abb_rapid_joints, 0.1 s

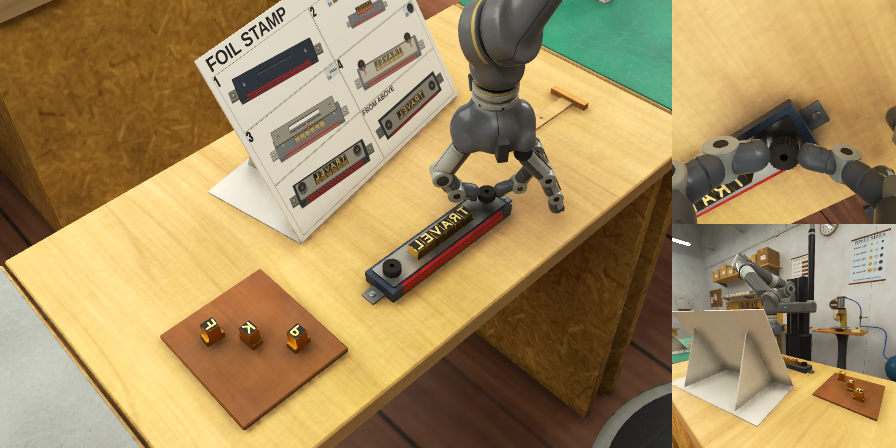R joints 11 68 55 111 118 -60 48, 469 274 37, 0 0 -100, -54 -84 0, 20, tips 0 -23 158, 30 95 176, 0 21 160, -30 95 176. Torso joints 912. Camera -109 920 882, 58 -38 -72, -61 -79 -7
MoveAbsJ [10.8,67.7,55.5,111.2,118.4,-60.1,47.7], vmax, fine, tool0;
g_MoveTo 20.5;
Set_thumb [0.0,-23.1,157.7];
Set_index [30.3,94.8,176.5];
Set_middle [0.0,20.6,159.7];
Set_ring [-30.3,95.2,175.7];
Set_torso [911.5];

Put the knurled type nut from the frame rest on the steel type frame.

MoveAbsJ [10.9,68.4,55.6,111.1,117.7,-60.4,48.1], vmax, fine, tool0;
g_MoveTo 5.7;
Set_thumb [0.0,-17.9,155.6];
Set_index [30.3,94.4,176.7];
Set_middle [0.0,13.0,156.3];
Set_ring [-30.3,95.2,175.4];
Set_torso [910.5];
